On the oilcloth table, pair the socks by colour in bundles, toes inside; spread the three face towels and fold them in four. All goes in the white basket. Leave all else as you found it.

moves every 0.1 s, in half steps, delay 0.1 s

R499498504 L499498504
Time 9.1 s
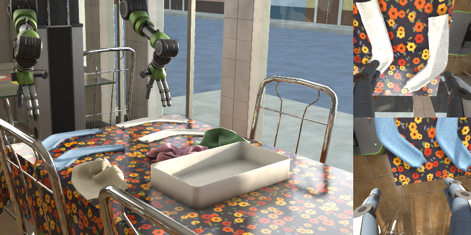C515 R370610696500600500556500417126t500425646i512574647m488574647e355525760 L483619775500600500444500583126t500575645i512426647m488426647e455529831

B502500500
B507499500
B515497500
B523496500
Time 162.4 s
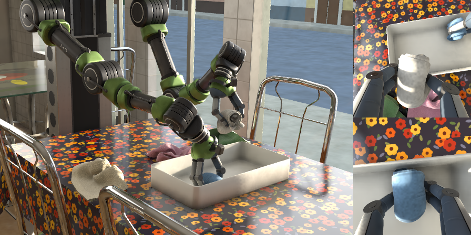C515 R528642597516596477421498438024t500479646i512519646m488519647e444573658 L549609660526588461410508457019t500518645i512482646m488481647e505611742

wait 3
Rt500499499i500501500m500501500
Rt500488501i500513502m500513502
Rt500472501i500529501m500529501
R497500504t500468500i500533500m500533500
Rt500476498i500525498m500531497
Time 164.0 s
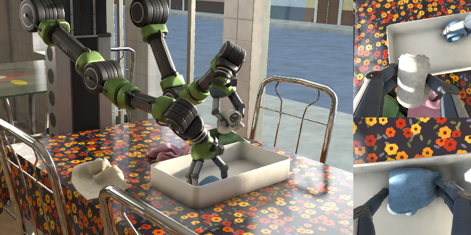C515 R529642597516596477421498438097t500443645i512556647m488557646e444573658 L549609660526588461410508457019t500518645i512482646m488481647e505611742

Rm500499500
Rm500499500
hold
R495498503498498500500
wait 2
R497496504500500500500
hold
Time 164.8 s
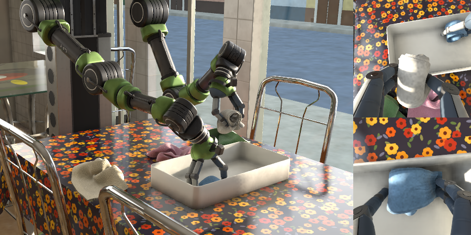C515 R528642597516596477422498438096t500443645i512556647m488557646e444573658 L549609660526588461410508457019t500518645i512482646m488481647e505611742

hold
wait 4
R497492504t500493500i500507500m500506500
R499486506500502500500
R499476506
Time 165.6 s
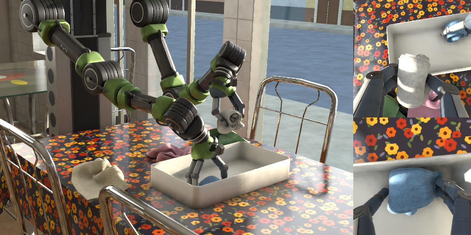C515 R529642597516596477422498438099t500442645i512557647m488558646e444573658 L549609660526588461410508457019t500518645i512482646m488481647e505611742

R498468508
R496464507
R496462507
R497460505498500498500
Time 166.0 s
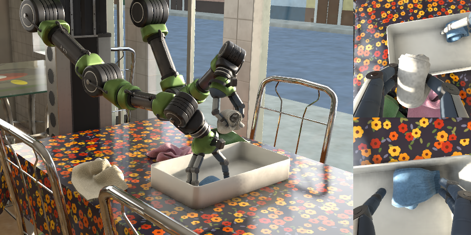C515 R529637598515596477421498439109t500436645i512563647m488562646e443576659 L549609660526588461410508457019t500518645i512482646m488481647e505611742

R497462505
R494464507
R492462507496500499500
R490462508
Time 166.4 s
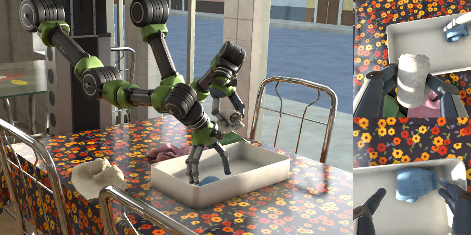C515 R529631599516596476421498439109t500436645i512563647m488562646e442578661 L549609660526588461410508457019t500518645i512482646m488481647e505611742

R490464508496500497500
R488468508
R488470508496500497500
R489476506
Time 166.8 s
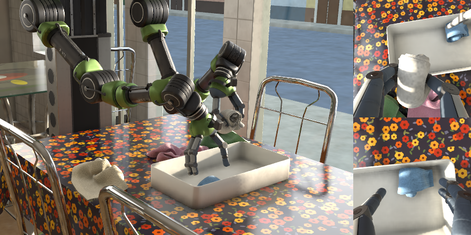C515 R527624600518595474421498439109t500436645i512563647m488562646e440582663 L549609660526588461410508457019t500518645i512482646m488481647e505611742

R492482507
R495488503
hold
hold
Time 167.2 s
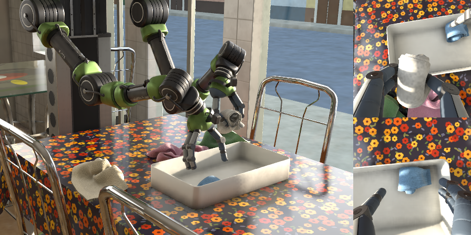C515 R526622601518595473421497439109t500436645i512563647m488562646e440583663 L549609660526588461410508457019t500518645i512482646m488481647e505611742

hold
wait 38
R479488504498500498500 L498498498
R458480505496500497500 L500498492
R429468508495500495500 L497498483500498502500
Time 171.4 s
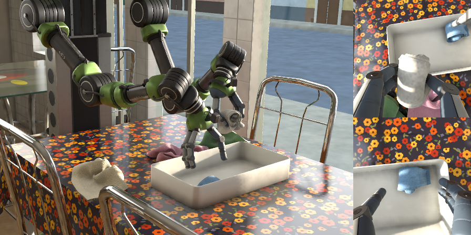C515 R525621601518594473421498439109t500436645i512563647m488562646e439584663 L549609660526588461410508457019t500518645i512482646m488481647e505611742

R410462508493500494500 L495500474502498502500
R396460509493500494500 L488502469502496502500
R389464511493500494500 L483504464504496503500
R387468513493500496500 L478504459503496505500
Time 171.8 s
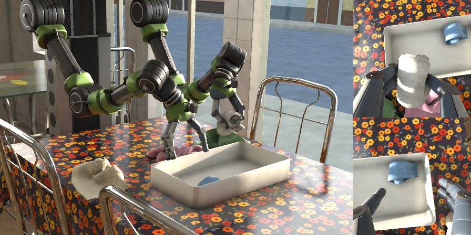C515 R507614602522592468421498439109t500436645i512563647m488562646e427597667 L547610655526589463411507455019t500518645i512482646m488481647e505609738

R386474515493498496500 L473504453503496505500
R386478517493498496500 L464506446505496507500
R384482516491498496500 L452508437509494508500
R384486518491498496500 L441512430512494511500
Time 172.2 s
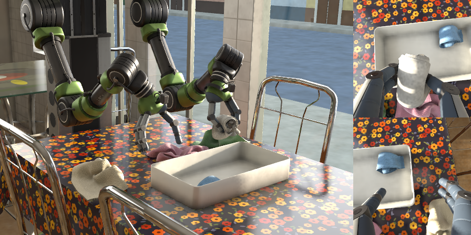C515 R488609605525590464422497438109t500436645i512563647m488562646e416606672 L542611645523592467412505453019t500518645i512482646m488481647e504606732

R386488519491496496500 L432516424514494513500
R389492522491496496500 L426520423514492513500
R393494522490496498500 L422522422514492513500
R403498523492496498500 L421532426516492513500
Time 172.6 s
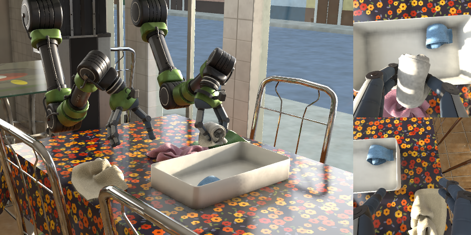C515 R468608608529586459423495436109t500436645i512563647m488562646e405613678 L529615632517596476414503449019t500518645i512482646m488481647e501601723

R414498521492496498500 L425540429514492513500
R428500520492496498500 L433556439514492513500
R439500520492496498500 L445570450514492513500
R456498517 L462582467512494511500
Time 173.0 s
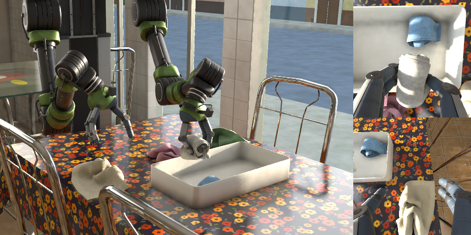C515 R456608611531584456424493435109t500436645i512563647m488562646e399616683 L518622621511598485416501446019t500518645i512482646m488481647e498596716

R470498514496498499500 L479584483509496508500
R485498511 L493574494505498505500
R492500509498500500500 L498556500
L500532502
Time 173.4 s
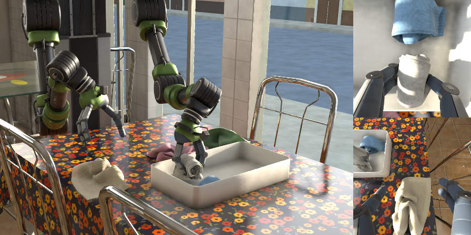C515 R451608613532583454425492434109t500436645i512563647m488562646e395618686 L514637618506599491417500444019t500518645i512482646m488481647e497594713

L500514502500500500500
hold
hold
hold
hold
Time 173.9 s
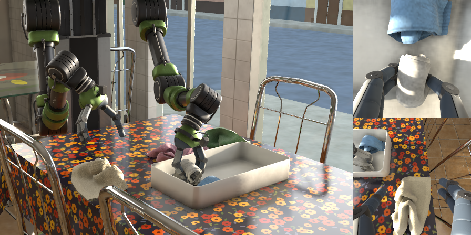C515 R450608613532583454425492434109t500436645i512563647m488562646e395618687 L514640618506599491417500444019t500518645i512482646m488481647e497594713

hold
R502498502 L501496504
hold
hold
R502498502
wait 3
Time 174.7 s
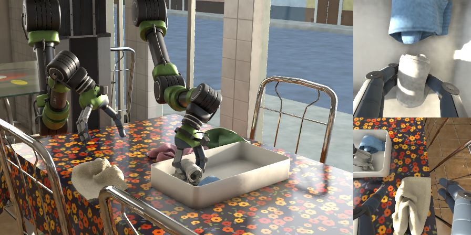C515 R451608613532583454425492434109t500436645i512563647m488562646e395618687 L514639618506599491417500444019t500518645i512482646m488481647e497594714

L500502502
L500504502
L500508502
L500510502500498502500
L500512502
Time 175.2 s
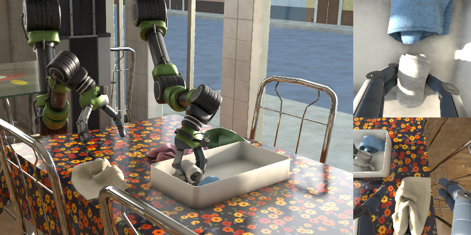C515 R451608613532583454425492434109t500436645i512563647m488562646e395618687 L514640618506599491417500444019t500518645i512482646m488481647e497594714

L502512502
L501508504
hold
L500498502
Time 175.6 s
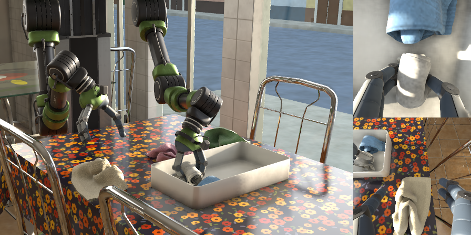C515 R451608613532583454425492434109t500436645i512563647m488562646e395618687 L514642618505599491418500443019t500518645i512482646m488482646e497594714

hold
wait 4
Lt500501500i500499500m500498500
Lt500514502i500487502m500486502
Lt500533502i500468502m500468502
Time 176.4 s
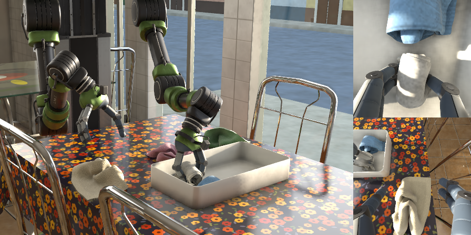C515 R451608613532583454425492434109t500436645i512563647m488562646e395618687 L514642618505599491418500443021t500519645i512481646m488481646e497594714

Lt500540500i500461500m500463500
Lt500531498i500465497m500465497
Li500474495m500473495
Li500483496m500482496
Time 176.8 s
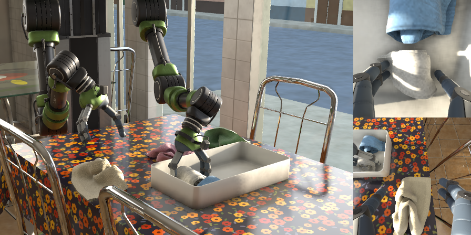C515 R451608613532583454425492434109t500436645i512563647m488562646e395618687 L514642618506599492418500443099t500559646i512442647m488442647e497594714

Li500494499m500493499
Li500504501m500504501
L499498504i500508502m500508502
hold
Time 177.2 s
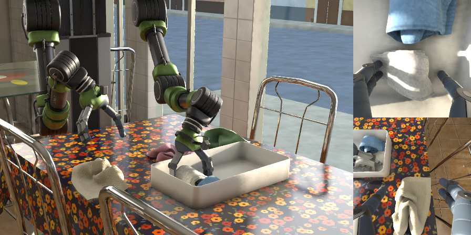C515 R451608613532583454425492434109t500436645i512563647m488562646e395618687 L514642618505599491418500443111t500562645i512434645m488434645e497594714

Lm500504501
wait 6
L502496502
hold
hold
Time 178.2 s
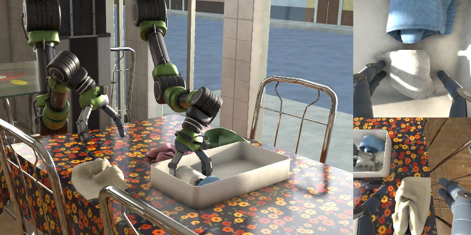C515 R451608613532583454425492434109t500436645i512563647m488562646e395618687 L515642618505599491418500443106t500562645i512438646m488439646e497595714

L499498504
L499498504500502498500
hold
hold
hold
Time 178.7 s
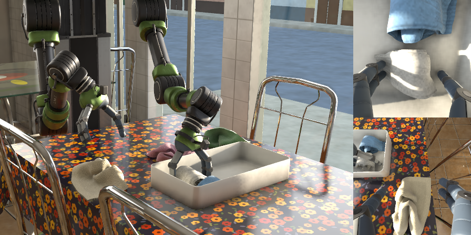C515 R451608613532583454425492434109t500436645i512563647m488562646e395618687 L515642618506599492417501444106t500562645i512439646m488439647e497595714

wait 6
L500492502t500503500i500497500m500497500
L499484504498500502500
L501472504i500498500
L501466506496498499500
L499462506496498497500
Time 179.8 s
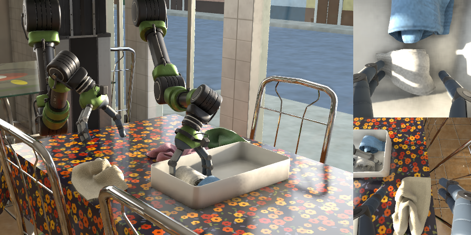C515 R451608613532583454425492434109t500436645i512563647m488562646e395618687 L515640618506599491417500444112t500565645i512436647m488436647e497595714

L497462505495500495500
L497462505493500494500
L498460508491500494500
L500460510491500494500
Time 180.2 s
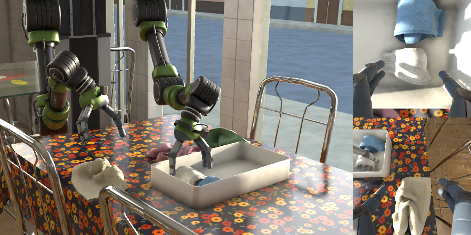C515 R451608613532583454425492434109t500436645i512563647m488562646e395618687 L514633619508599488417500444112t500565645i512436647m488436647e496596715

L500460510489502494500
L501464513489502492500
L503464515489504492500
L503466515489504492500
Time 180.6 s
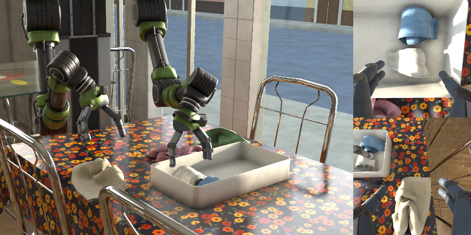C515 R451608613532583454425492434109t500436645i512563647m488562646e395618687 L515627620512598482417500444112t500565645i512436647m488436647e495599718

L503470517489504492500
L503476513491502494500
L504482511495502495500
L503488507496502497500
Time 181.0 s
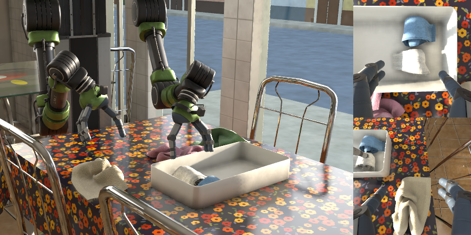C515 R451608613532583454425492434109t500436645i512563647m488562646e395618687 L515621622516596475416500446112t500565645i512436647m488436647e494601721

L501494504
hold
hold
L500486518496500497500t500491500i500509500m500509500
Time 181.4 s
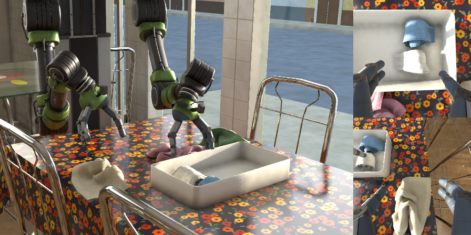C515 R451608613532583454425492434109t500436645i512563647m488562646e395618687 L516620623517595474415501447112t500565645i512436647m488436647e494602721

L503474535491502492500t500487500i500512500m500512500
L505460562486504489500t500488500i500512500m500512500
L509454584483504484500t500488500i500512500m500512500
L512458601481504484500t500488500i500512500m500512500
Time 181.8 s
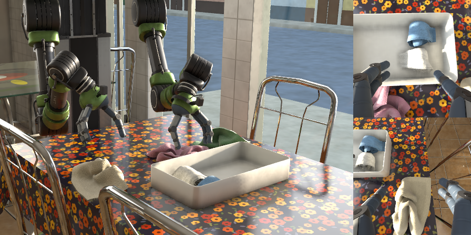C515 R451608613532583454425492434109t500436645i512563647m488562646e395618687 L516615629521592468415502448088t500553645i512448647m488448647e493605725

L512468607483504484500t500488500i500512500m500512500
L516480610484504487500t500496500i500503500m500503500
L518486610486504487500t500487498i500510499m500510499
L519492604488504489500t500497500i500502500m500502500
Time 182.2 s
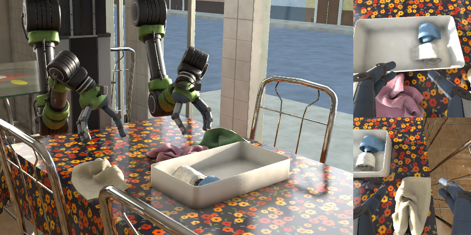C515 R451608613532583454425492434109t500436645i512563647m488562646e395618687 L519610647529586458414504450066t500542645i512459647m488458647e491614740

L517494595490502490500t500488498i500510499m500510499
L513496576493502492500t500503501i500499501m500500501
L510498557495500495500
L505498534t500506501
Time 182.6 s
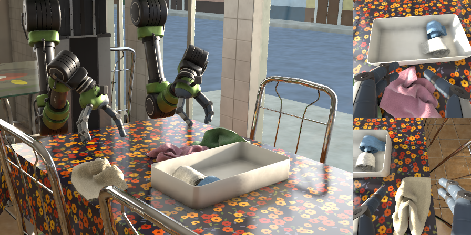C515 R451608613532583454425492434109t500436645i512563647m488562646e395618687 L522609664533581452413506451055t500536645i512463647m488464647e487620755

Li500499500m500498500
hold
hold
hold
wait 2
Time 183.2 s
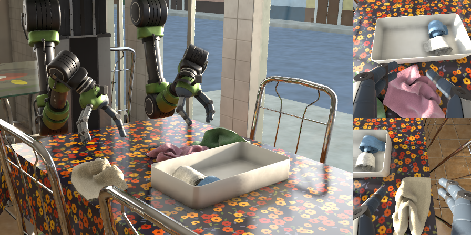C515 R451608613532583454425492434109t500436645i512563647m488562646e395618687 L522609666533581452413506451059t500539645i512462647m488462647e487620757

L500500502
R500500502e499494504 Le500494502
Re496490507
hold
Re496486511 L500500502e494484511
Re495482513 Le493480513
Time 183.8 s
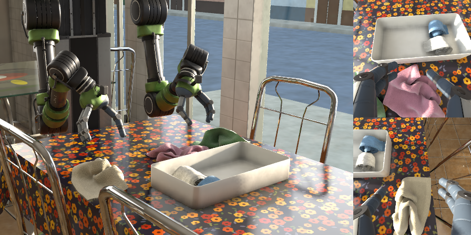C515 R451608613532583454425492434109t500436645i512563647m488562646e395617688 L522609666533581452413506451059t500539645i512462647m488462647e486619758

Re492476517 Le491474514
Re492476519 Le490474516
Re492474519 Le490472518
Re492470521 Le490468520
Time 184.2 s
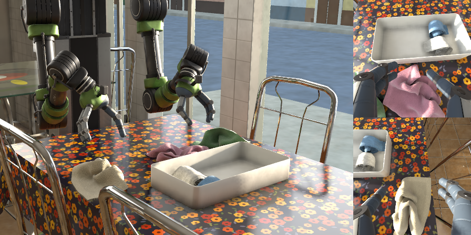C515 R451608613532583454425492434109t500436645i512563647m488562646e394613690 L522609665533581452413506451059t500539645i512462647m488462647e485615760

Re491466523 L500500502e488464520
Re491464523 Le487462522
Re491462523 Le487460522
Re491458523 Le488456520
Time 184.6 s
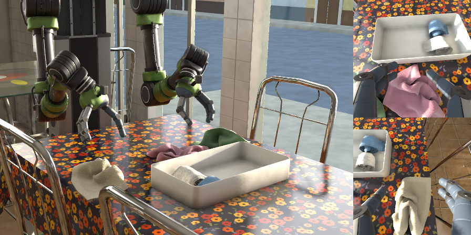C515 R451608613532583454425492434109t500436645i512563647m488562646e392608694 L522609665533581452413506451059t500539645i512462647m488462647e482609764

Re491456523 Le487454522
Re491454523 Le488452520
Re491454523 Le488452520
R500500502e492454521 Le490452518
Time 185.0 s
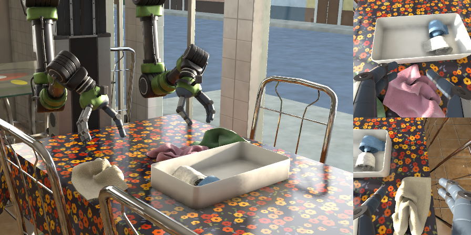C515 R451608613532583454425492434109t500436645i512563647m488562646e390600698 L523609665533581452413506451059t500539645i512462647m488462647e480602768

Re492454519 Le490452516
Re492454517 Le491452514
Re492452517 Le491452514
Re493452515 Le493450513
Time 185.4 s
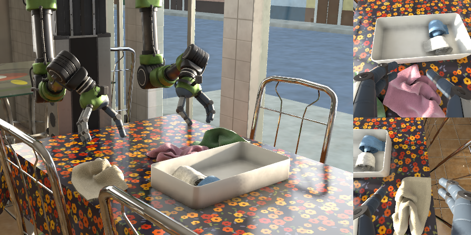C515 R451608613532583454425492434109t500436645i512563647m488562646e389592702 L523609665533581452413506451059t500539645i512462647m488462647e478593771

Re495452515 Le493450513
Re495452513 Le494450511
Re496452511 Le494450509
Re496450511 Le496450507
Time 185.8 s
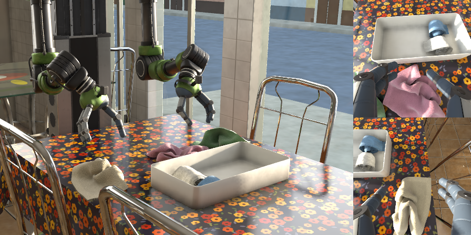C515 R451608613532583454425492434109t500436645i512563647m488562646e388584704 L522609665533581452413506451059t500539645i512462647m488462647e477585773

Re496450509 Le496450507
Re496450507 Le497450505
Re496450507 Le497450505
Re497450505 Le497450504
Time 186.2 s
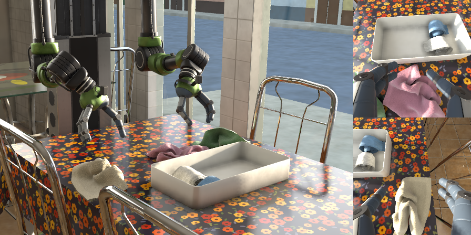C515 R451608613532583454425492434109t500436645i512563647m488562646e387575706 L523609665533581452413506451059t500539645i512462647m488462647e476576775

Re499450506 Le500450502
Re499450504 Le500450502
Re500450502 Le500450500
Re500450502 L500498502e500450500
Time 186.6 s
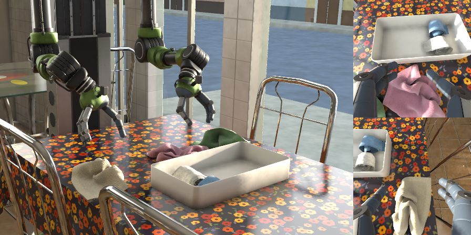C515 R451608613532583454425492434109t500436645i512563647m488562646e387564707 L522609665533581452413506451059t500539645i512462647m488462647e475565776

Re500450500 Le500450498
R498496502e500456498 Le503456496
Re500462498 Le503462496
Re500468498 Le503470496
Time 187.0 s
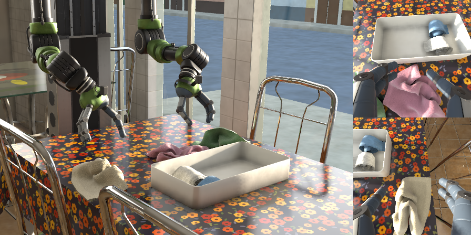C515 R451608613532583454425492434109t500436645i512563647m488562646e386558707 L523609665533581452413506451059t500539645i512462647m488462647e475558776

Re500474498 Le503474496
Re500476498 L500496502e503478496
Le503480496
hold
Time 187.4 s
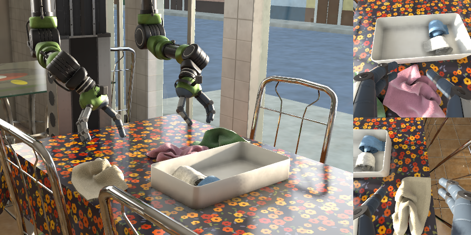C515 R451608613532583454425492434109t500436645i512563647m488562646e387553707 L523609665533581452413506451059t500539645i512462647m488462647e476553775

hold
Re500492498 Le500492498
R500496502
hold
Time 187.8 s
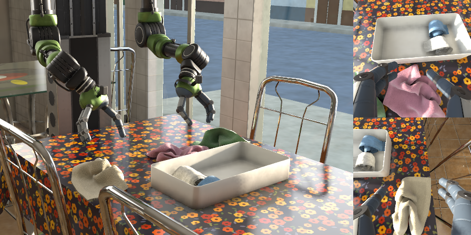C515 R451608613532583454425492434109t500436645i512563647m488562646e387551707 L523609666533581452413506451059t500539645i512462647m488462647e476552775

hold
hold
R501500513499496504500t500506500i500495500m500493500 L499498506502498502500t500495500i500505500m500505500
R503500525500490508500t500512500i500489500m500487500 L500498510503496505500
R507504544501482515500t500512500i500489500m500487500 L503500515506494509500t500495500i500505500m500505500
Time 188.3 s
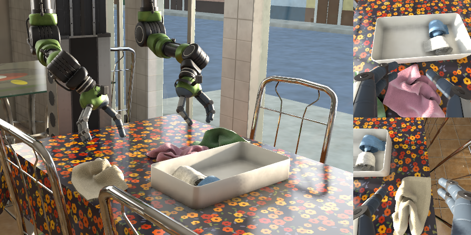C515 R451608614531583454426491434103t500439645i512560647m488559646e387550707 L523609666533581452414506450055t500537645i512464647m488464647e476551775

R509504555500474520500t500512500i500489500m500487500 L504502519508490512500t500495500i500505500m500505500
R511508564499470522500t500512500i500489500m500487500 L506504522507490514500t500498500i500502500m500502500
R513506566499470522500t500512500i500488500m500487500 L505506524509488514500t500489498i500509498m500509498
R514508568501470523500t500512500i500488500m500488500 L505506524509488516500t500497499i500503499m500503499
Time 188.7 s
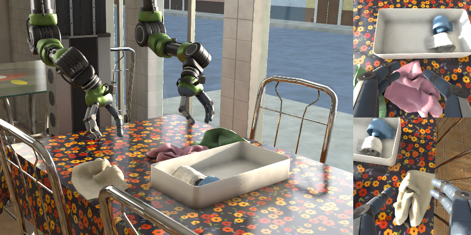C515 R453610625528587459440482422069t500456646i512544647m488541646e386551710 L523610669529586458417501445043t500530645i512470647m488470647e476551775

R517510567499468522500t500512500i500488500m500488500 L505506524509488514500t500490498i500508499m500508499
R519510565500468520500t500512500i500488500m500488500 L503508525509488514500t500503501i500498501m500499501
R519512565500468518500t500510500i500488500m500495500 L503508525509488514500m500498501
R521512566502468519500t500505500i500495500m500495500 L503510525509488514500
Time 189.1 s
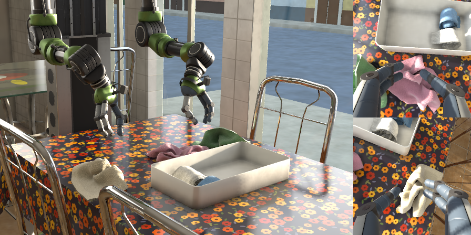C515 R456611635524590463456476413044t500469646i512532647m488529646e386551711 L524612673524590464420498440035t500526645i512474646m488474646e476551775

R521512564503466517500t500503500i500495500 L505510524510488512500
R524512562503466517500t500504499i500497499m500496499 L503510523510488510500
R526512561503466515500t500502500i500497500m500499500 L503510523510488510500
R528512559505466515500t500505499i500496499m500497500 L503512525510488510500
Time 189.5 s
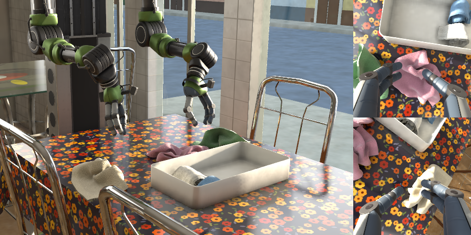C515 R460614648521593469480473406034t500475645i512526646m488525646e387551712 L525614678519594472426495433041t500530645i512471647m488471647e477551774

R529512557505466515500t500499500i500499500m500500501 L503512525510488510500
R529512555505466515500 L503514523511488508500
R528512553507466516500m500501500 L501514523511490508500
R530512551507466516500 L501514523511490508500
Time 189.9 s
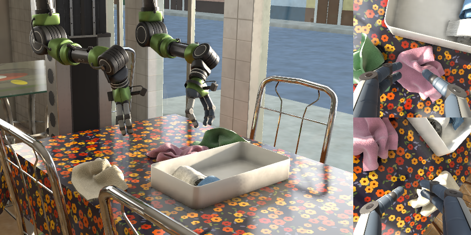C515 R465616656518595475500475403033t500474645i512524646m488525647e389551710 L525616681516596479431495428041t500530645i512471647m488471647e477551774

R530514551507466516500 L503514523510490510500
R532514550505466515500 L504516521510488510500
R530514549507466516500 L502518521510488510500
R531516547507466516500 L500520520509488508500
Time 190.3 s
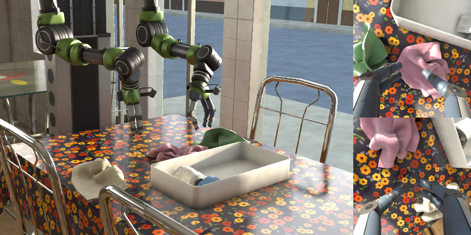C515 R470619665513597482522479405034t500474645i512524646m488525646e395550707 L526619685511598486436496424041t500530645i512471647m488471647e478551774

R531518547507466514500 L500520520509488508500
R531520545508464512500 L500520520509488508500
R530520543508464510500 L500522518509488508500
R528524541508464510500 L501526516509488508500
